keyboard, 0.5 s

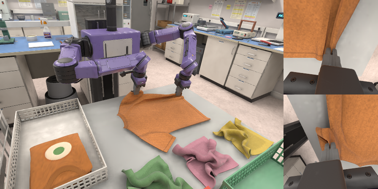R -9 463 810, -10 97 21, 40 23 -89, 2. L 256 503 888, -9 97 21, -40 -22 89, 3. Base. Camera 1319, 3 51 86, 100 -5 0

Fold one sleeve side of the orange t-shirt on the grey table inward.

R> d26 r10 s59 i9 j4 x2 L> d10 r6 s20 i9 j4 x3
